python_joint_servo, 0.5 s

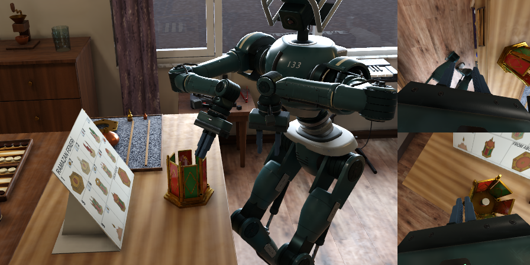R joints 83 8 -81 99 -130 93 -102, 493 59 179, 56 8 -82, 15 -99 1, 7. L joints 112 55 -101 129 -75 88 -71, 338 192 197, 0 0 -100, 60 -80 0, 40. Torso joints 344. Base. Camera 1232 1194 880, -49 -76 -42, -83 56 -3
right.servo_j([1.453, 0.145, -1.415, 1.736, -2.263, 1.621, -1.784])
right.gripper.move(0.007)
left.servo_j([1.963, 0.962, -1.755, 2.255, -1.309, 1.541, -1.232])
left.gripper.move(0.040)
torso.move(0.344)
base.move(0.000, 0.000, 0.000)

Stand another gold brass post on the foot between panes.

right.servo_j([1.439, 0.158, -1.429, 1.749, -2.277, 1.608, -1.777])
right.gripper.move(0.000)
